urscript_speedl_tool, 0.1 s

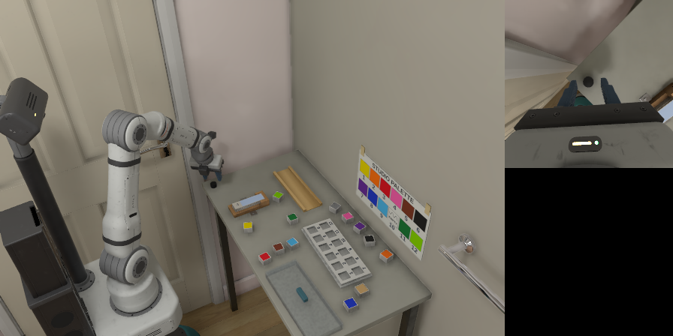R -231 1172 1418, 8 95 30, 97 0 -26, 45. Base. Camera 2022, -4 63 78, 100 7 0

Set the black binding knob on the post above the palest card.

speedl(in_tool([-0.010, 0.000, 0.031, 0.00, 0.00, 0.00]), a=5)
rq_move(150)
set_base([0.000, 0.000, 0.00])
